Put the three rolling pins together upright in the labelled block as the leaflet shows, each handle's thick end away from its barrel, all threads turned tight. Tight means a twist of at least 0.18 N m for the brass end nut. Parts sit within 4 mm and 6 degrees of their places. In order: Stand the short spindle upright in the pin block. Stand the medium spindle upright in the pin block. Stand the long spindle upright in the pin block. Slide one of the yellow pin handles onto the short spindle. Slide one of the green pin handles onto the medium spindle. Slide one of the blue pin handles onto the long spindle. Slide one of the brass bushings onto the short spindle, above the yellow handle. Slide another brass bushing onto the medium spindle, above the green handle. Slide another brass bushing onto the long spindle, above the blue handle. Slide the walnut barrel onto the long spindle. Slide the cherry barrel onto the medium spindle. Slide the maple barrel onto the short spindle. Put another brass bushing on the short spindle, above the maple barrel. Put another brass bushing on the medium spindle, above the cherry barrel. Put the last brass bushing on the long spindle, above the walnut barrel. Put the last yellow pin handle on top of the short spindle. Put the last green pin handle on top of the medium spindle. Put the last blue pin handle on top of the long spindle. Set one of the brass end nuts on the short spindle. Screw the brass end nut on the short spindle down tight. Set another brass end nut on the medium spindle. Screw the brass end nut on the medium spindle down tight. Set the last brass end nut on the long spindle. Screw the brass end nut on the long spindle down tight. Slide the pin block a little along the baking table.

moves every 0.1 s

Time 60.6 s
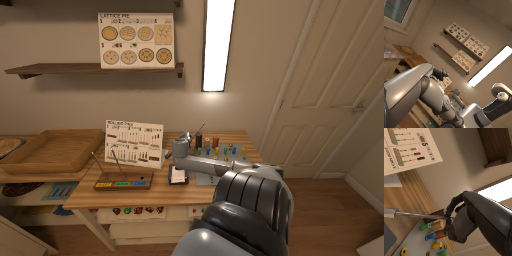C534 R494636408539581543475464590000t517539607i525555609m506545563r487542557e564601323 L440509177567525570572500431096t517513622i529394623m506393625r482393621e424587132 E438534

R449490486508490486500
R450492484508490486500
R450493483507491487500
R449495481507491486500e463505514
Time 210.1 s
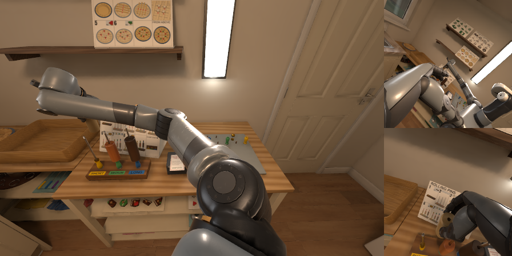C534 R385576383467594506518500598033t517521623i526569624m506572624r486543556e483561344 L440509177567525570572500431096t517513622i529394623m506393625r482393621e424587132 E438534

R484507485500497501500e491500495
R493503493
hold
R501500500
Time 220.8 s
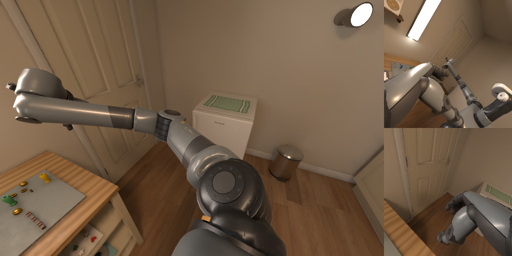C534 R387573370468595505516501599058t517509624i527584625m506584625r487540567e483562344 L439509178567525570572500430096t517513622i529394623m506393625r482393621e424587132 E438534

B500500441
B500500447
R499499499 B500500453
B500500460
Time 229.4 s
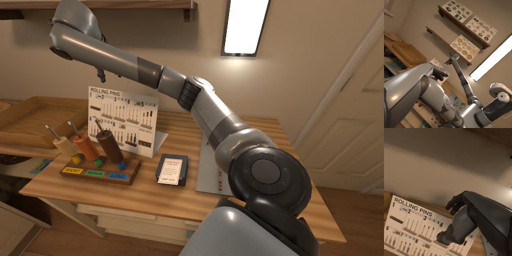C540 R420549392469595511536501593060t517506624i527589626m506576622r487540567e504548345 L430507193581525553555500416096t517513622i529394623m506393625r482393621e405585152 E451540

Rt500481499i502517499m500465463
Rt500484497i501514498m500474461
hold
hold
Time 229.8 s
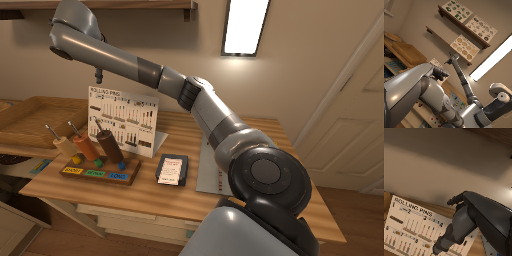C540 R420549392469595511536501593069t517488622i529604624m506544581r487540567e504548345 L430507193581525553555500416096t517513622i529394623m506393625r482393621e405585152 E451540

Rm500499494
Rm500500495
hold
hold
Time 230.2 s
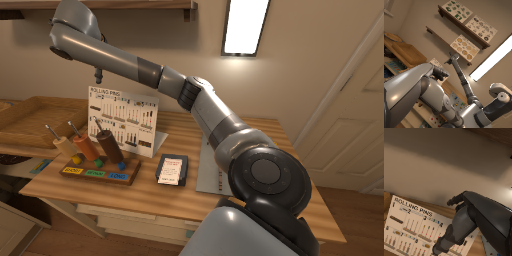C540 R420549392469595511536501593070t517488622i529604624m506543575r487540567e504548345 L430507193581525553555500416096t517513622i529394623m506393625r482393621e405585152 E451540

R512503498t500508502i500498501
R525507495t500514502i499492501
R538510494499501503500t500516498i499489501
R547513494498503506500t500512494i499489498e555509511
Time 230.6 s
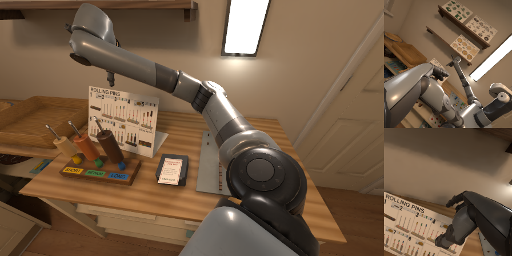C540 R432553389466594511537502593049t517503622i528594625m506543575r487540567e514553348 L430507193581524553555500416096t517513622i529394623m506393625r482393621e405585152 E451540

R550516493497503507500t500511488i499490494e560510506
R552517492495504508500t500512487i499489488
R551518492495505508500t500511490i499489486
R550518492495505508500t500509495i499490490
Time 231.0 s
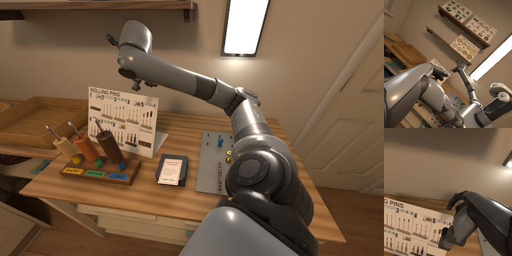C540 R454561386455589509543512590027t517517608i527578611m506543575r487540567e541559348 L430507193581525553555500416096t517513622i529394623m506393625r482393621e405585152 E451540

R547519492494505508500t500502498i499492495
R545519493494505507500t501503500i500497499
R544520493495506506500t501500500
R543522492495506505500t501503499i500498499m500500499r500500499
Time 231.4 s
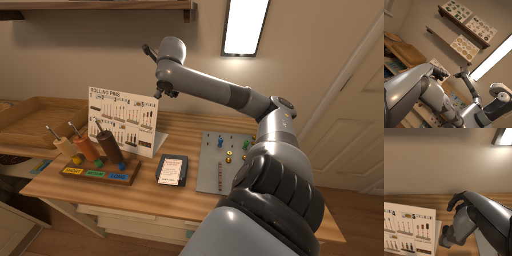C540 R473569383446584507548524585022t518520608i526573609m506543575r487540567e565562340 L430507193581525553555500416096t517513622i529394623m506393625r482393621e405585152 E451540

R544524493494507504500t500499500i500499500m500501500r500500501
R545526493494508504500t500502499i500496499m500500499r500500499e530536472
R546528493495509502500t499500500i500499500m500500501r500500501
R545529493496510500500t500503500i500497500m500500499r500500499e527524468
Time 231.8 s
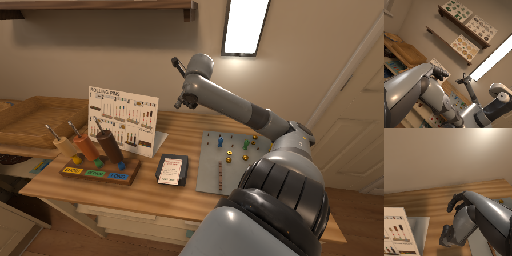C540 R493580379442581507556533576019t517522607i526570608m506544575r487540567e579577327 L430507193581525553555500416096t517513622i529394623m506393625r482393621e405585152 E451540

R544530492496511499500t500500501i500501501m500500501r500500501e528514466
R542530492496511497500
R541531491497511496500
R541532491497512495500 L500500500
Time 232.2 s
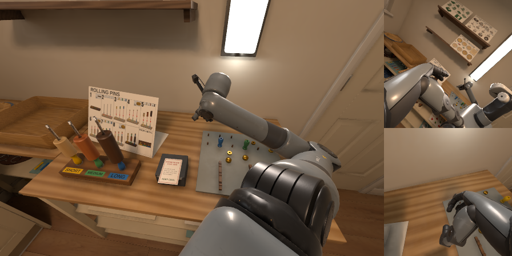C540 R512594375447584513569534564019t518522608i526571609m506544575r487540567e589584312 L430507193581525553555500416096t517513622i529394623m506393625r482393621e405585152 E451540

R540532491498513494500
R539534490498513492500e517502469
R538534488499513491500e510510469
R537534488500513491500e499525468
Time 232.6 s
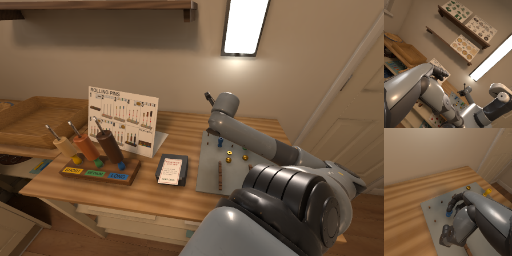C540 R530608371460589520583526549019t518522608i526571609m506544575r487540567e595588298 L430507193581525553555500416096t517513622i529394623m506393625r482393621e405585152 E451540

R535534487500514491500e499522468
R534535485501514491500
R533534483502514490500
R530532481502513491500e504501474
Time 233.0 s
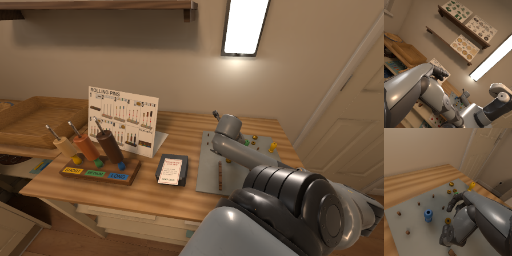C540 R545624364478593529594513531019t518522608i526571609m506544575r487540567e597593284 L430507193581525553555500416096t517513622i529394623m506393625r482393621e405585152 E451540

R523526483501511493500e502502480
R515518486501508495500
R508510491501504496500
R503504496500502498500
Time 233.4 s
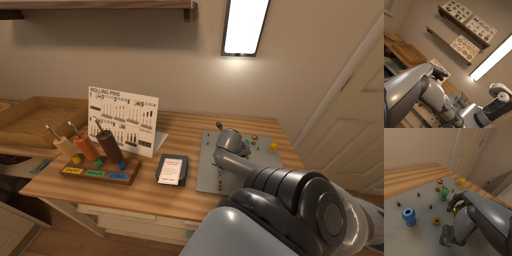C540 R551630359488594532598505521019t518522608i526571609m506544575r487540567e598593277 L430507193581525553555500416096t517513622i529394623m506393625r482393621e405585152 E451540

hold
hold
hold
R499501501
R498509504
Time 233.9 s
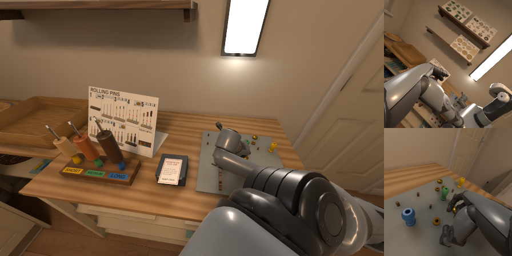C540 R551631359488594532598505521019t518522608i526571609m506544575r487540567e598593277 L430507193581525553555500416096t517513622i529394623m506393625r482393621e405585152 E451540

R497516508
R497517510
R497516509e497503508
R497514508e498502507
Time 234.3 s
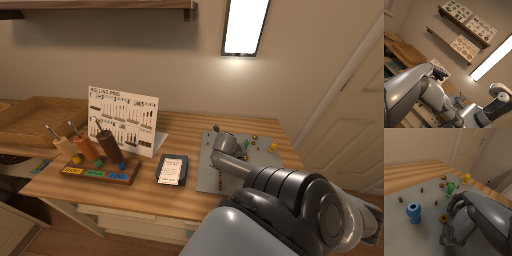C540 R550639363488594532598505521019t518522608i526571609m506544575r487540567e596595280 L430507193581525553555500416096t517513622i529394623m506393625r482393621e405585152 E451540

R497511506e498502505
R499506504
hold
R500501500
hold
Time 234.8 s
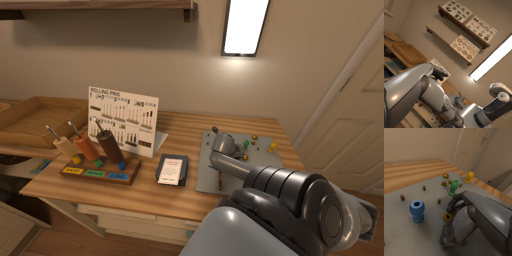C540 R549641365488594532598505521019t518522608i526571609m506544575r487540567e595596282 L430507193581525553555500416096t517513622i529394623m506393625r482393621e405585152 E451540

Rt500503500i500497500
Rt499509500i499492500
Rt500512500i499488500
Ri500495500
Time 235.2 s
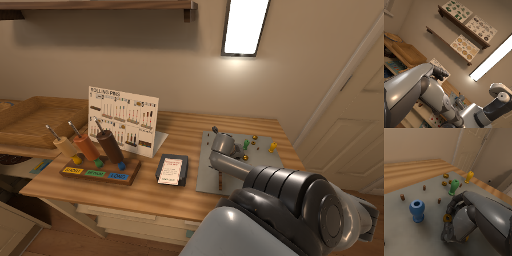C540 R549641365488594532598505521007t517530608i525562609m506544575r487540567e595596282 L430507193581525553555500416096t517513622i529394623m506393625r482393621e405585152 E451540

Rt500504500i500498500
Rt501500498i500493496m500500498r500500498
Rt501508495i499484491m500499497r500500497
Rt502515491i498480487m500500497r500500497
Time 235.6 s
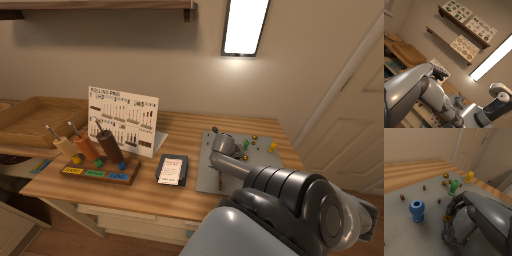C540 R549641365488594532598506521006t517529607i525560608m506543573r487540565e595596282 L430507193581525553555500416096t517513622i529394623m506393625r482393621e405585152 E451540

Ri499483489m500500497r500500497
Rt502516493i498483491m500500497r500500497
Rt502512496i499486494m500500497r500500497
Rt501508498i499490496m500500497r500500497
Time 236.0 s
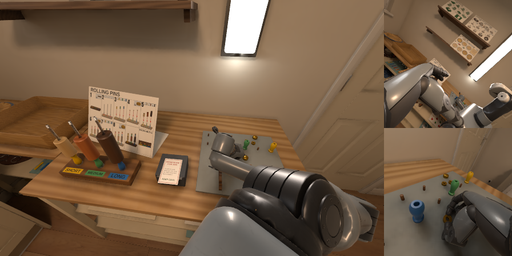C540 R549641365488594532598505521006t517529607i525560609m506543570r487540561e595596282 L430507193581525553555500416096t517513622i529394623m506393625r482393621e405585152 E451540

Rt502509496i499489494m500500497r500500497
R500500500t502511495i499487493m500500497
R500493500t502512495i499487492m500500497r500501497
R500485501499499501500t502511496i499488493m500500497
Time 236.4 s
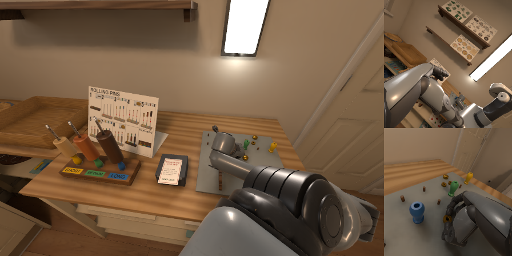C540 R549639365488594532598506521006t517529607i525560609m506543566r487541558e595596282 L430507193581525553555500416096t517513622i529394623m506393625r482393621e405585152 E451540

R496482501496497503500t501506498i499492496m500500497
R491481502493494505500t501505498i499493496m500501498r500501499
R483478504490492506500e495502517
R475475506488490507500t502505498m500501500r500502499e491505527
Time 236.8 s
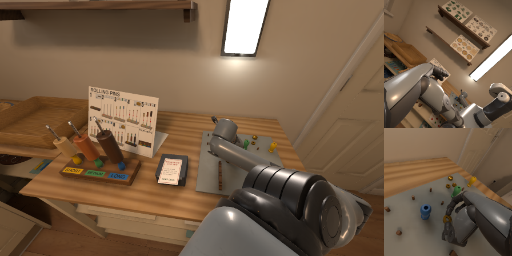C540 R543630365478596519594517529006t516529607i525560609m506544563r487542556e594596285 L430507193581525553555500416096t517513622i529394623m506393625r482393621e405585152 E451540

R468475506487490508500e490501534
R464475506487490509500e493487541
R461475506488489509500t501506498i499492496e496475543
R458474506489489510500t501508497i499491495e495470543
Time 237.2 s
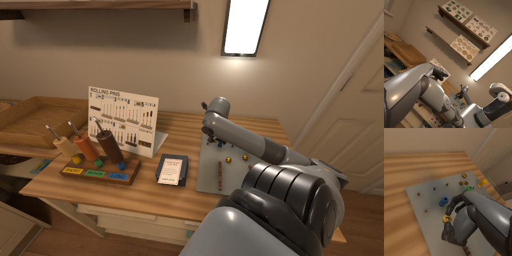C540 R526619367464593496585535539007t517529607i525560609m506545563r486543556e591592302 L430507193581525553555500416096t517513622i529394623m506393625r482393621e405585152 E451540

R456474506490490510500t502509496i499489494e494465542
R456475505491491509500t502510496i499488493e492460539
R456475505493492509500t502512495i499487492e490455535
R456476504494492509500e488449531
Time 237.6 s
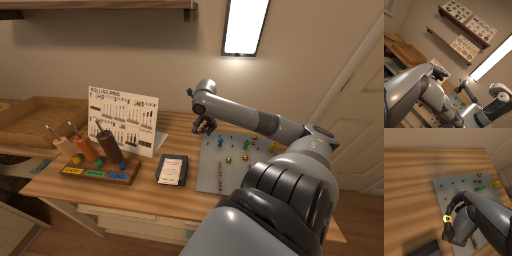C540 R506608369453586479574551544006t516529607i525560609m506545563r486543556e588574319 L430507193581525553555500416096t517513622i529394623m506393625r482393621e405585152 E451540

R455476504495492508500e484453528
R454475504497492508500t503512495e479463525
R454475503499493508500e476471522
R455476502500493507500e475479520
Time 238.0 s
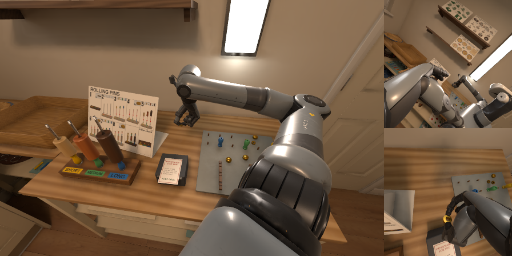C540 R486596369448580470563560550006t516529607i525560609m506545563r486543556e579556331 L430507193581525553555500416096t517513622i529394623m506393625r482393621e405584152 E451540

R457477502501493506500e474478518
R460479502502494505500
R459478502503495504500
R455477500505495504500
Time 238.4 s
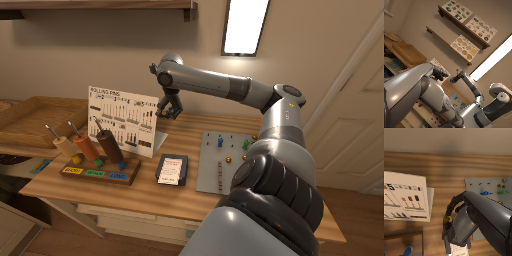C540 R468586370446578467554561558006t516529607i525560609m506545563r486543556e566552339 L430507193581525553555500416096t517513622i529394623m506393625r482393621e405584152 E451540

R452477499507494503500
R452477497508494502500
R452476495509494501500
R453476494510494501500e457493510
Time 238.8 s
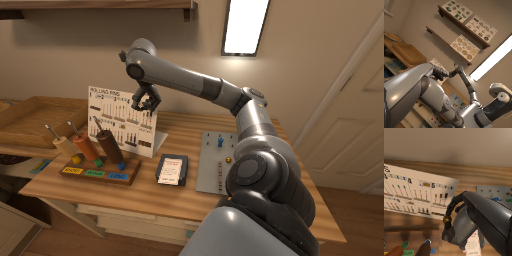C540 R447576368448581472546555570006t517529607i525560609m506545563r486543556e546558347 L430507193581525553555500416096t517513622i529394623m506393625r482393621e405584152 E451540

R453478493511493500500e458485507
R453479492512494499500e456482504 Le500501500
R453481490513494498500e453484500
R452482489514494497500e454482497
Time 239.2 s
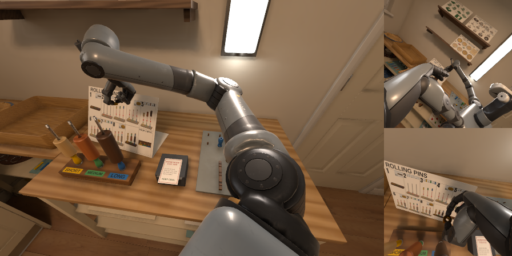C540 R426567365453587482540539583006t517529607i525560609m506545563r486543556e526551349 L430507193581525553555500416096t517513622i529394623m506393625r482393621e405584152 E451540

R451485487514494496500e453481493
R451488485514494496500e450482488
R451493482514494496500
R451497479513494495500
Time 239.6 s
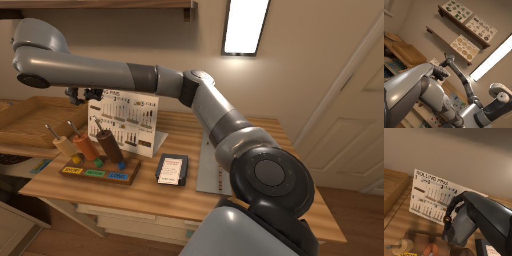C540 R405562358461592496534518592006t517529607i525560609m506545563r486543556e504543344 L430506193581525553555500416096t517513622i529394623m506393625r482393621e405584152 E451540

R453505477511495495500
R455512475509496496500
R460518476506498498500
R465522477e470504477
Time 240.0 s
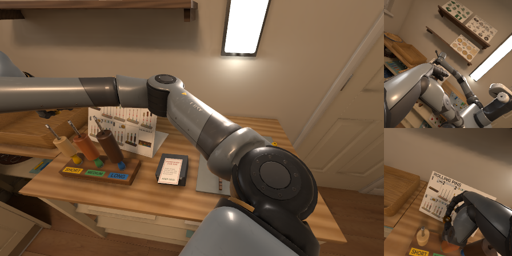C540 R386567348467594506530505595006t517529607i525560609m506545563r486543556e484543333 L430507193581525553555500416096t517513622i529394623m506393625r482393621e405584152 E451540

R475520482
R484516488
R492511494t503511496
Rt502507498i499491495
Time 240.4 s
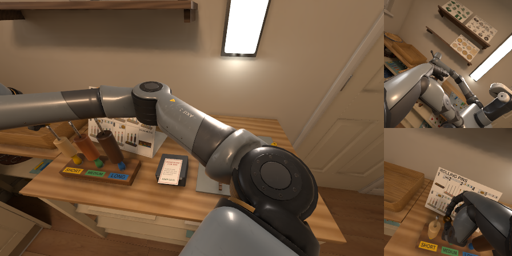C540 R379574343467594506530505595006t517529607i525560609m506545563r486543556e477545327 L430507193581525553555500416096t517513622i529394623m506393625r482393621e405585152 E451540

R500501500500500501500t502504498i500494496
hold
hold
R496500503501500500500i499493496
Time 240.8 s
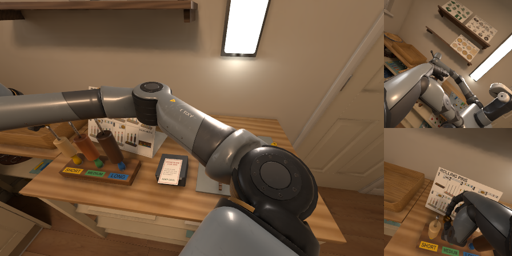C540 R379574343466594506530505595007t517529607i525560609m506545563r486543556e477545327 L430507193581525553555500416096t517513622i529394623m506393625r482393621e405585152 E451540

R490500507504500499500t501505498
R488501508505500499500
R488503507504500500500t501506498i499492496
R492504505503500500500t501505498
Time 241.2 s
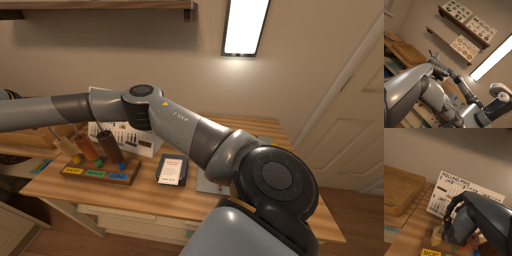C540 R374575347467594511531499595007t517529607i525560609m506545563r486543556e473545323 L430507193581525553555500416096t517513622i529394623m506393625r482393621e405585152 E451540

R497505502
R500505501i499493496
R501505500
R501505500
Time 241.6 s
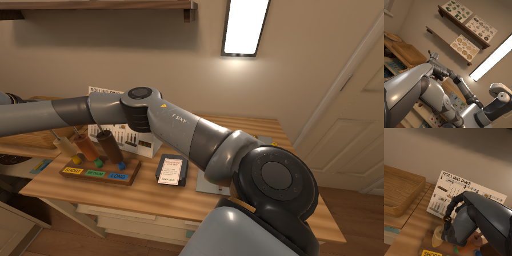C540 R374577347467594512530498595007t517529607i525560609m506545563r486543556e472546322 L430507193581525553555500416096t517513622i529394623m506393625r482393621e405585152 E451540

R500505500
R500503500
hold
hold
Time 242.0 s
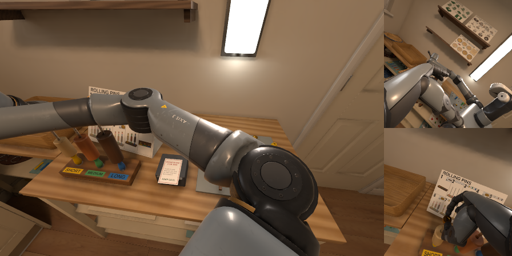C540 R374578347467594512531498595007t517529607i525560609m506545563r486543556e472547322 L430507193581525553555500416096t517513622i529394623m506393625r482393621e405585152 E451540

R500508500
R500516500
R500522500
R500523500e502508503
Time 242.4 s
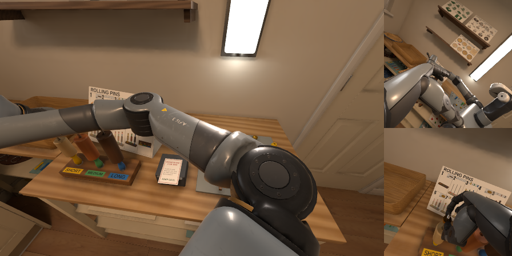C540 R374585347467594512531498595007t517529607i525560609m506545563r486543556e472550323 L430507193581525553555500416096t517513622i529394623m506393625r482393621e405585152 E451540

R500522499
R500518499
R500514500
R500510500
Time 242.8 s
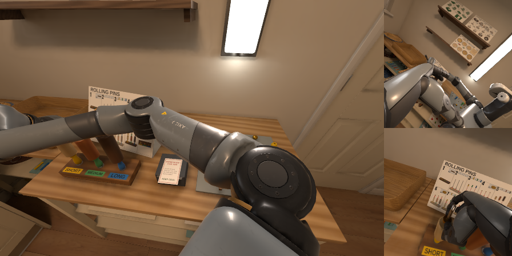C540 R374592347467594512531498595007t517529607i525560609m506545563r486543556e473553323 L430507193581525553555500416096t517513622i529394623m506393625r482393621e405584152 E451540

R500508500
R500507500
R500504500
hold
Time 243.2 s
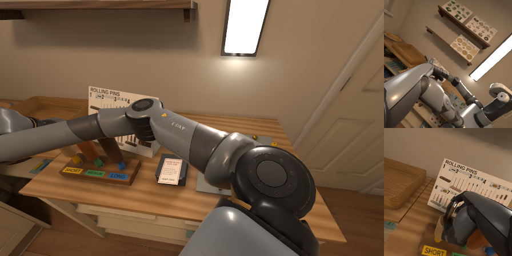C540 R374595347467594512531498595007t517529607i525560609m506545563r486543556e473554323 L430507193581525553555500416096t517513622i529394623m506393625r482393621e405584152 E451540

Rt501506498i499492495
Rt501508497i499490494
Rt501506498i499492496
Rt501502499i500497499
R501500500t500499500i500501500
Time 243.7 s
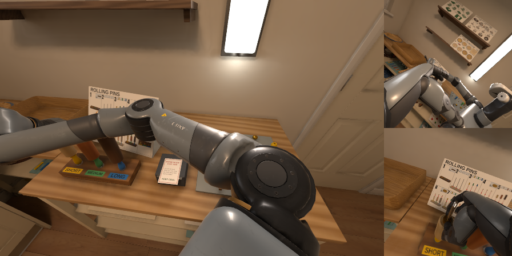C540 R373595347467594512530498595007t517529608i525560609m506545563r486543556e473554323 L430507193581525553555500416096t517513622i529394623m506393625r482393621e405584152 E451540

R501499500t500498500i500502500
R501498500t500497500i500502500
R503491499t500497500i500503500
R506482498t500495500i500507500m500500502r500499502
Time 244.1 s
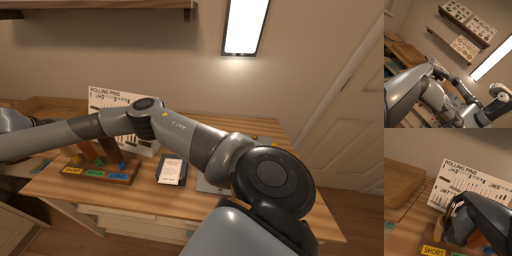C540 R374593346467594512530498595011t517526608i525562609m506545563r486543556e473554323 L430507193581525553555500416096t517513622i529394623m506393625r482393621e405584152 E451540

R510474498498499500500t500494500i501509500m500499506r500498506
R512468498494497499500t501497500m500500506r500497506e512482512
R515461498489495499500m500500506r500498507
R519456499486493499500m500500506r500499505
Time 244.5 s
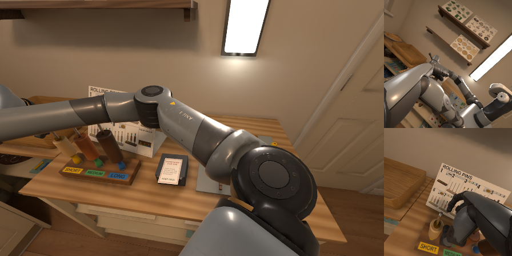C540 R379579345467594503526507596020t517521608i526571609m506544570r487540563e478547329 L430506193581525553555500416096t517513622i529394623m506393625r482393621e405584152 E451540

R520459501484492499500
R520466503483491500500r500500502
R520471504483491501500
R520476505483491501500
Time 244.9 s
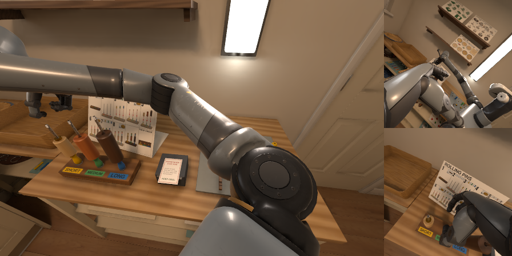C540 R388563345468592475514530594020t518521608i526571609m506544574r487540566e487542335 L430506193581525553555500416096t517513622i529394623m506393625r482393621e405584152 E451540

R521479506483491502500
R522483507483491504500
R524486508484491505500
R525489509485491505500e526505513
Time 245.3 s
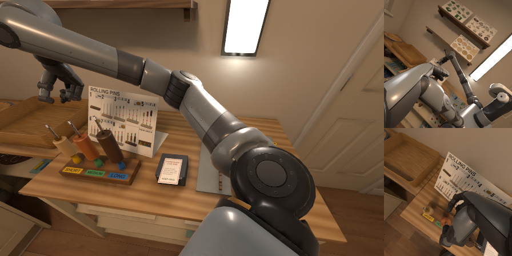C540 R398555347468580449499553585020t518521608i526571609m506544574r487540566e496543341 L430506193581525553555500416096t517513622i529394623m506393625r482393621e405584152 E451540

R528491511485490507500e529506514
R530493511486490508500
R534497512487490509500
R536499513489489511500
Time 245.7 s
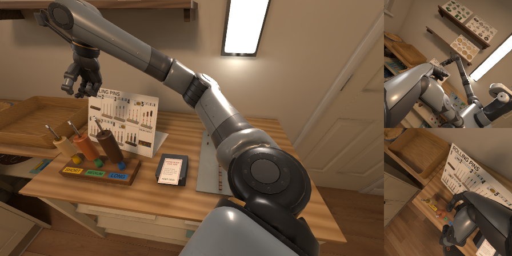C540 R411552350469564430480568570020t518521608i526571609m506544574r487540566e510548347 L430507193581524553555500416096t517513622i529394623m506393625r482393621e405584152 E451540

R539502514491488512500
R543504516493488513500
R545506516497488513500
R546509516500487513500
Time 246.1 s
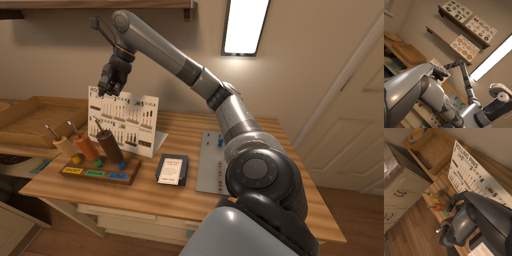C540 R429553356471551419454567558020t518521608i526571609m506544574r487540566e529556349 L430507193581525553555500416096t517513622i529394623m506393625r482393621e405584152 E451540

R546511516502487513500
R545512515504487513500
R545512515507487512500
R545513514508487511500
